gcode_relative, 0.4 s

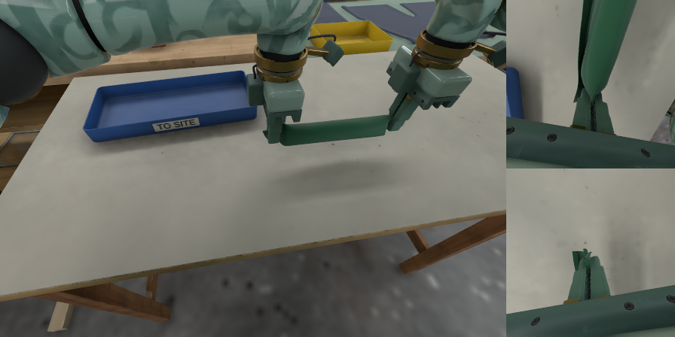R 517 -304 74, 1 0 -100, -100 -6 -1, 4. L 505 -70 73, 0 0 -100, -100 -6 0, 4. Base. Head -5 52. Camera 210 -8 355, 61 -5 -79, -9 -100 0

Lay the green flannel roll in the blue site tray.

T1 G91 G1 X43.0 Y79.1 Z6.6 A0.4 B-3.7 C1.7 S0.0
T2 G91 G1 X37.2 Y78.6 Z7.7 A0.2 B-3.8 C1.5 S0.0
